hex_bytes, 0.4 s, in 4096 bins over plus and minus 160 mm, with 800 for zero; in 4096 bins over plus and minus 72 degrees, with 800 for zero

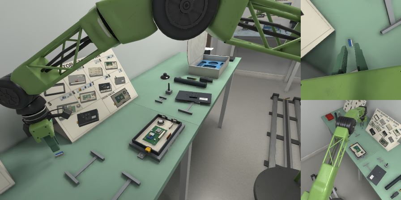R -368 406 375, 1 100 1, 56 0 -83, 21. Base. Camera 1246, -4 52 85, 100 8 0

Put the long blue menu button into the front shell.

7A27E88717FF7FA840CBC800800800
